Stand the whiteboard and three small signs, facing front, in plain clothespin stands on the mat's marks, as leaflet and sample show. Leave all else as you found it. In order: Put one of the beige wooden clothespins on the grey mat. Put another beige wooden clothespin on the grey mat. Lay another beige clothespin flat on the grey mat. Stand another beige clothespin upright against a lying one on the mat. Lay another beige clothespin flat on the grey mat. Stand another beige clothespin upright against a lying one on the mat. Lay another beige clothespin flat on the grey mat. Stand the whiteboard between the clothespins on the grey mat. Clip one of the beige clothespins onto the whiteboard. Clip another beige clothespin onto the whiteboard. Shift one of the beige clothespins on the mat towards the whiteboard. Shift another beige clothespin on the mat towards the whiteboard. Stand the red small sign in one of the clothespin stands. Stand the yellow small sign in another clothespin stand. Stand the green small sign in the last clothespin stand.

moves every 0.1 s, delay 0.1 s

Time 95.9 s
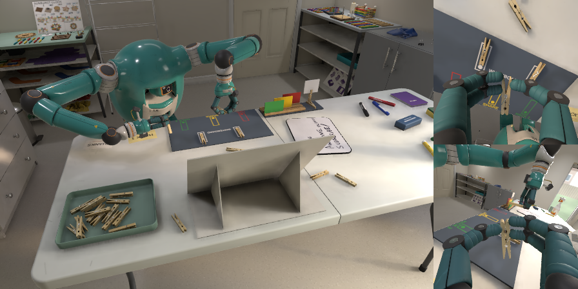C535 R446644511584500554551466421009t500486628i512512630m488512630e330612491 L505647523500600500416500445010t500515629i512488630m488488630e540594589

B500502499
B499505498
L500500500 B498508496
B497512494
R500500501t500504499m500495498 B496515492
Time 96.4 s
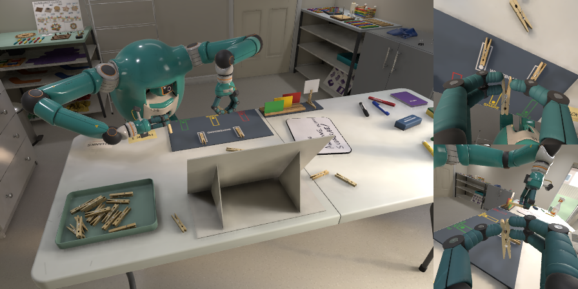C535 R446644512584500554550466421009t500486628i512512630m488512630e331612494 L506647524500600500416500446010t500515629i512488630m488488630e542594590

B495518490
B494521489
B494525488
B493527486
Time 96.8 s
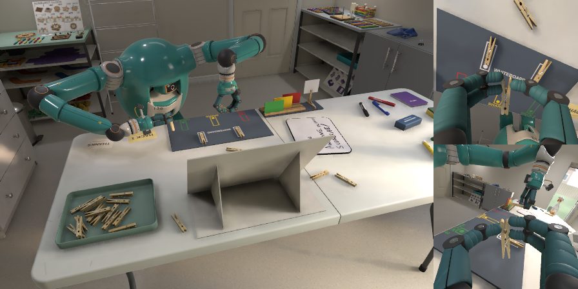C535 R449644518586500551548466419009t500485629i512512630m488512630e333612503 L509647527500600500414500448010t500515629i512488630m488488630e547594592

B493529485
B493531484
B492534483
B491535482
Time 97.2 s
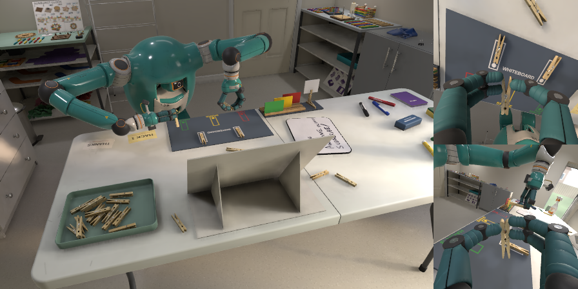C535 R454644526588500547544466417009t500485629i512512630m488511630e337612517 L514647532500600500412500452010t500515629i512488630m488488630e556594596

B491537481
R500500500 B491538481
B491538480
B490539480
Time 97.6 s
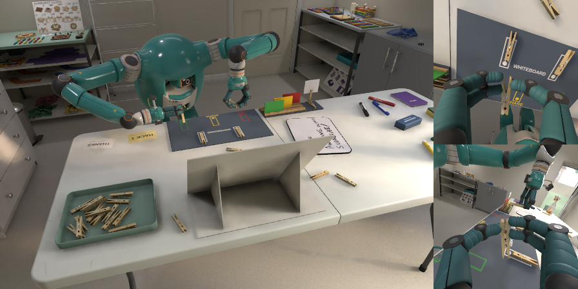C535 R460644535591500542539466415009t500485629i512512630m488511630e344612534 L521647538500600500409500458010t500515629i512488630m488488630e566594599

B490539480
B491539480
B491538480
B491538481
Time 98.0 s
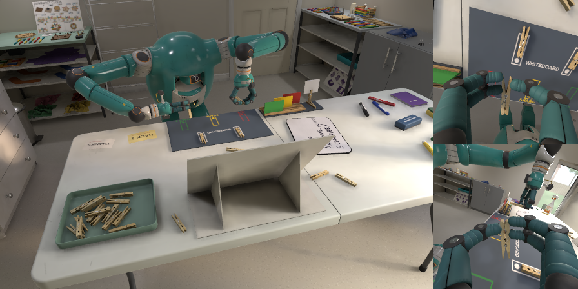C535 R468644545593500536534466412009t500485629i512512630m488511630e351612550 L528647544500600500407500463010t500515629i512488630m488488630e577594602

B491536482
B491535482
B492534482
B493532484
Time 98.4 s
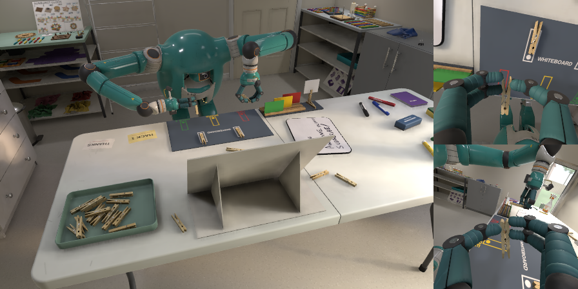C535 R474644552595500531530466411009t500485629i512512630m488511630e357612562 L534647549500600500405500468010t500515629i512488630m488488630e584594604

B493529485
B493527486
B494524487
B495521489
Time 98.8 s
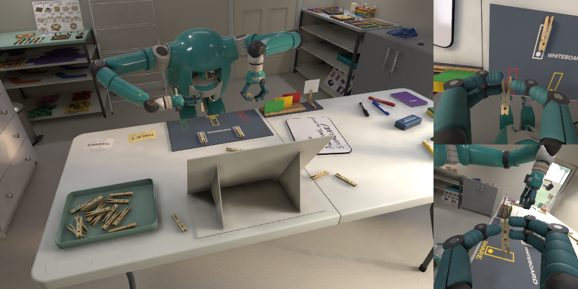C535 R481644559596500526525466409009t500485629i512512630m488511630e365612576 L541647553500600500404500473010t500515629i512488630m488488630e595594605

B495518491
B496515493
B497512494
B498508495
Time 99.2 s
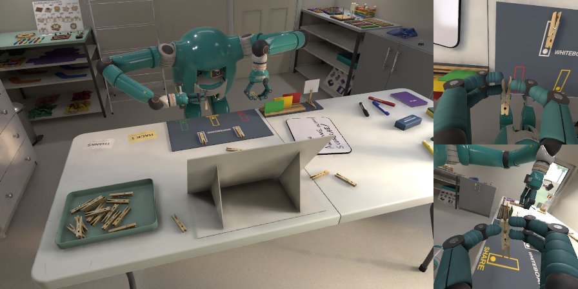C535 R485644563597500524523466409009t500485629i512512630m488511630e369612582 L545647555500600500403500475010t500515629i512488630m488488630e599594606

B499505497
hold
hold
hold
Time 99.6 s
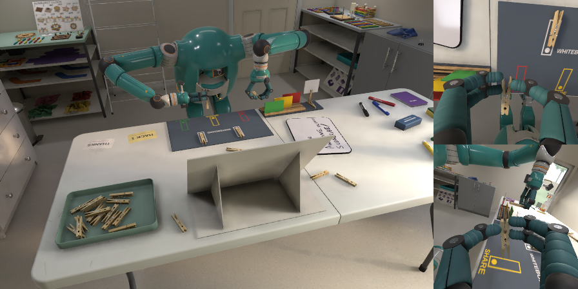C535 R486644564597500523522466409009t500485629i512512630m488511630e370612583 L546647555500600500403500476010t500515629i512488630m488488630e600594606

R509488503 L493500498
R519476507t500510494i500492496m500493496 L486501497t500491496i500509495m500508496
R532470511t500516490i500488493m500488493 L481505496t500485492i500514492m500513493
R542470513t500518488i500486492m500486492 L479510495t500483490i500515490m500515491
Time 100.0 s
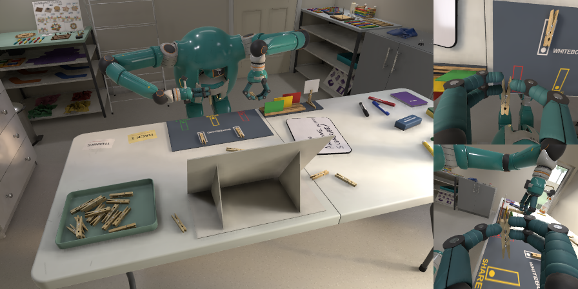C535 R494636566597500523522466409008t500486629i512512630m488512630e372611581 L540648554500600500403500476006t500513628i512491629m488490630e597594603

R549479516i500485491m500485491 L482517495t500483490i500514491m500515491
R554490518 L486521496t500487492i500511494m500513493
R555499518 L491524497t500489494i500509495m500511494
R552506517 L494526498500501500500m500512494
